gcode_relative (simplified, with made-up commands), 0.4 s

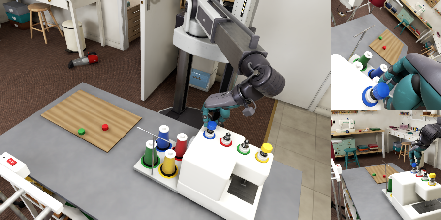R 638 365 272, 1 1 -100, 11 -99 0, 10, tips 1 36 119, 25 63 123, 5 59 120, -8 29 64, -17 31 56. Base. Camera 1201 523 798, -65 -39 -65, -56 82 6

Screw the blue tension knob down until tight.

G91 G1 X0.7 Y0.6 Z0.0 A-0.2 B-0.1 C6.8 S13.2
M100 (thumb) -10.3 -13.3 3.1
M100 (index) 1.5 10.7 2.3
M100 (middle) -0.2 5.9 1.5
M100 (ring) 0.6 -0.4 0.5
